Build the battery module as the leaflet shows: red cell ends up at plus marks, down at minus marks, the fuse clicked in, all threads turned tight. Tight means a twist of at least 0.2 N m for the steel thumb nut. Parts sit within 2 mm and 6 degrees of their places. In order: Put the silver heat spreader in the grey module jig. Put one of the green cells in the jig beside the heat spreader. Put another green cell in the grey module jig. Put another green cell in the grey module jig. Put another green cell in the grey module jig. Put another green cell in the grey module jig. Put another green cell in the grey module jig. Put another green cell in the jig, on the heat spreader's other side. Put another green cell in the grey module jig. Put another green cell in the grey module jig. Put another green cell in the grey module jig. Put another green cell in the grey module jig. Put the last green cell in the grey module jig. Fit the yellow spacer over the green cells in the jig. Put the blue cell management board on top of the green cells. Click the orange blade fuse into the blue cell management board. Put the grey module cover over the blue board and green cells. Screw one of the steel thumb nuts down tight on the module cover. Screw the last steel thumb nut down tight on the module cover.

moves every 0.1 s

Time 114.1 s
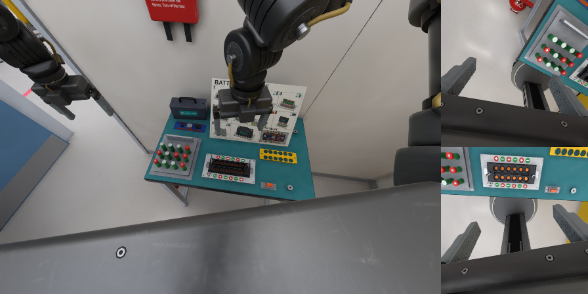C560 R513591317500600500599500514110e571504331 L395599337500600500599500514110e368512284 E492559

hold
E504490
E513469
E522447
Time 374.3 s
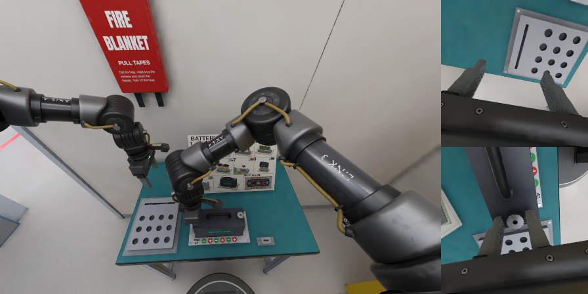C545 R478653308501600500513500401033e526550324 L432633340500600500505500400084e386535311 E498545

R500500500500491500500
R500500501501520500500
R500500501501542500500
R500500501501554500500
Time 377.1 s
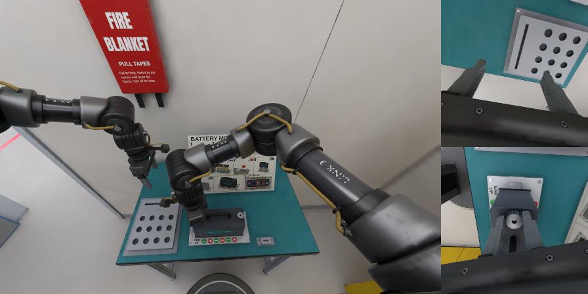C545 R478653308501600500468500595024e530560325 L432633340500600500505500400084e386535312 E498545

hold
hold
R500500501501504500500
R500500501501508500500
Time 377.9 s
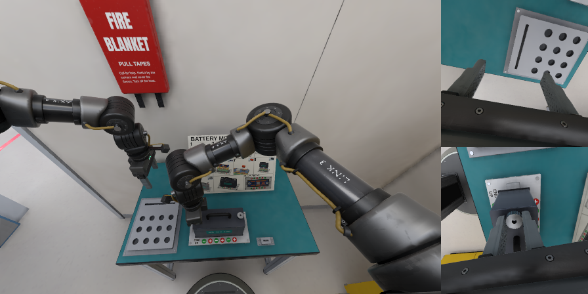C545 R478653308501600500483500599023e530560325 L432634340500600500505500400084e386535312 E498545

hold
hold
R500500501500500500510
hold
hold
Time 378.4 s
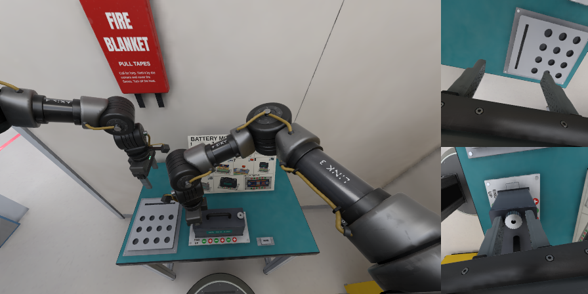C545 R478653308501600500484500599033e530560325 L432634340500600500505500400084e386535312 E498545

hold
R500495499
R500487499
R502473497e502474502
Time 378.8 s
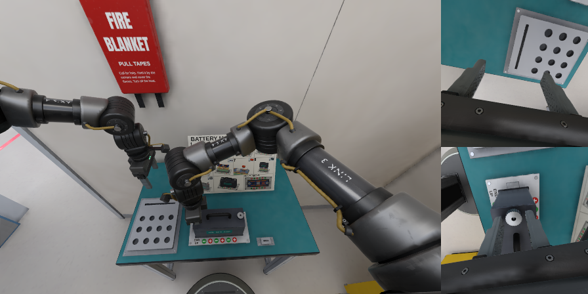C545 R478650308501600500484500599033e530558325 L432634340500600500505500400084e386535311 E498545

R505458494e502456500
R512452486e506446499
R521456474500500500500e511450499
R526468470e512465499
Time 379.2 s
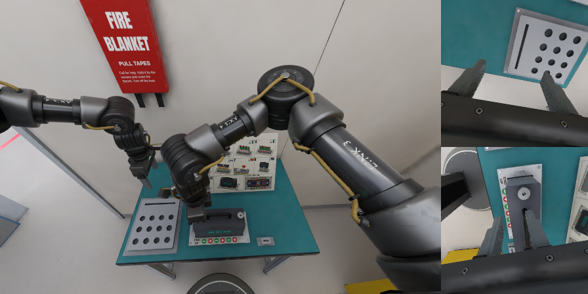C545 R484633301500600501484499599033e533540325 L432634340500600500505500400084e386535312 E498545

R522478475
R513488485
R505495493
hold
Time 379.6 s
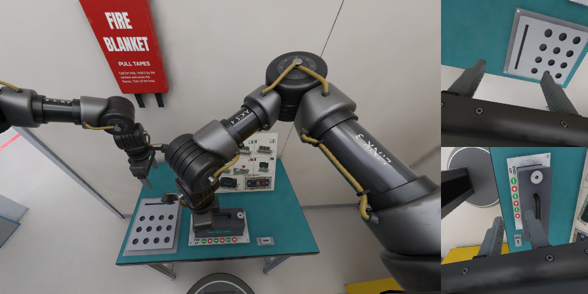C545 R488628295500600500484500599033e535534325 L432634340500600500505500400084e386535311 E498545

R500500500
hold
hold
hold
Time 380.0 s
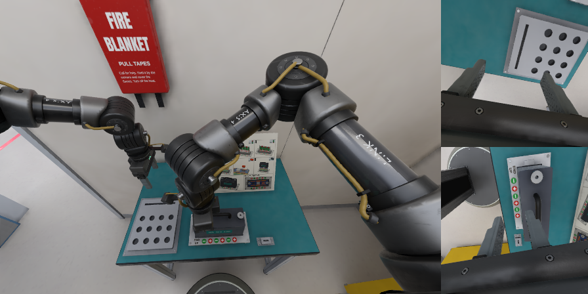C545 R488628295501600500484500599033e535534325 L432633340500600500505500400084e386535312 E498545

hold
hold
hold
hold
hold
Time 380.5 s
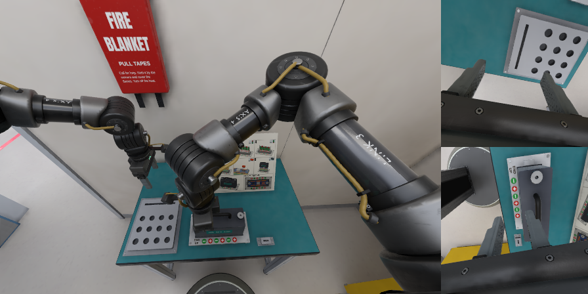C545 R488628295501600500484500599033e535534325 L432634340500600500505500400084e386535311 E498545

hold
hold
hold
hold
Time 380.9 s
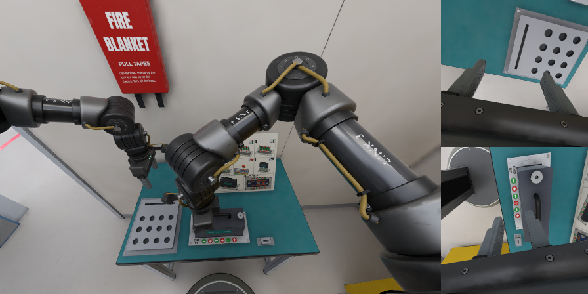C545 R488628295501600500484500599033e535534325 L432634340500600500505500400084e386535311 E498545

hold
hold
hold
hold
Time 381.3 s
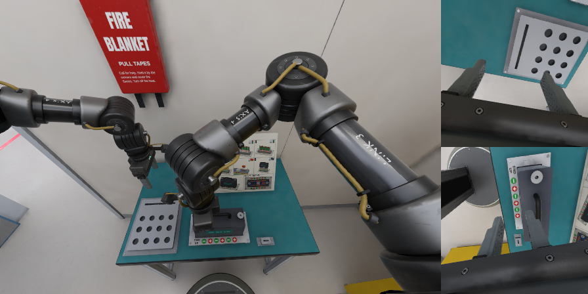C545 R488628295501600500484500599033e535534325 L432634340500600500505500400084e386535311 E498545

done
